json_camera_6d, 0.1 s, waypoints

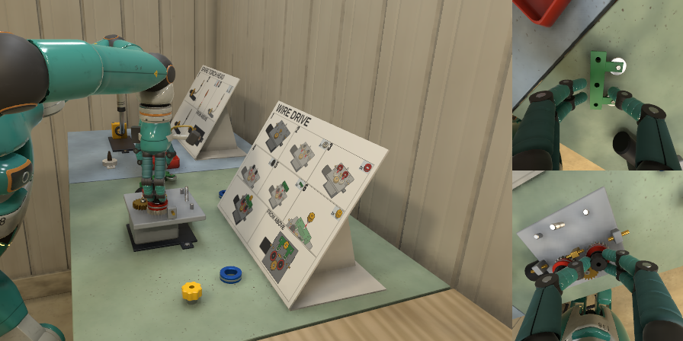R -197 43 853, -5 94 33, 4 33 -94, 15, tips 0 -17 145, 12 15 146, -12 16 146. L -277 -13 1173, -6 94 34, 93 17 -32, 30, tips 0 24 145, 12 -23 146, -12 -23 147. Base. Camera 444, 4 -94 -33
{"right": {"position": [-0.197, 0.043, 0.853], "rotation": [0.998, 0.033, 0.058, 0.044, 0.328, -0.944], "gripper": 0.015, "thumb": [0.000, -0.017, 0.145], "index": [0.012, 0.015, 0.146], "middle": [-0.012, 0.016, 0.146]}, "left": {"position": [-0.277, -0.013, 1.173], "rotation": [0.360, -0.296, 0.885, 0.931, 0.172, -0.321], "gripper": 0.030, "thumb": [0.000, 0.024, 0.145], "index": [0.012, -0.023, 0.146], "middle": [-0.012, -0.023, 0.147]}, "base": [0.000, 0.000, 0.000]}

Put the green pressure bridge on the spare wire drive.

{"right": {"position": [-0.197, 0.043, 0.854], "rotation": [0.972, -0.029, 0.231, 0.228, 0.327, -0.917], "gripper": 0.017, "thumb": [0.000, -0.019, 0.145], "index": [0.012, 0.016, 0.146], "middle": [-0.012, 0.017, 0.146]}, "left": {"position": [-0.277, -0.013, 1.173], "rotation": [0.360, -0.296, 0.885, 0.931, 0.172, -0.321], "gripper": 0.030, "thumb": [0.000, 0.024, 0.145], "index": [0.012, -0.024, 0.146], "middle": [-0.012, -0.023, 0.146]}, "base": [0.000, 0.000, 0.000]}
